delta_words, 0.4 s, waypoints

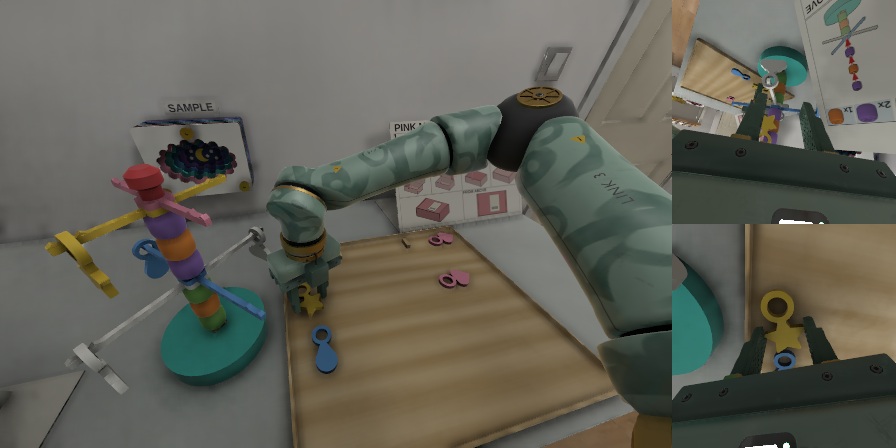R -50 363 285, -1 100 0, 81 0 59, 46. L -351 164 66, 43 77 47, -73 0 68, 40. Base. Head -27 34. Camera 399, 0 57 82, 100 0 0

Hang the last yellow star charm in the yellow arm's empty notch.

R left 2 up 46 away 2 tipnear 1 ccw 16 tipleft 18 close 10 L right 0 B500500500
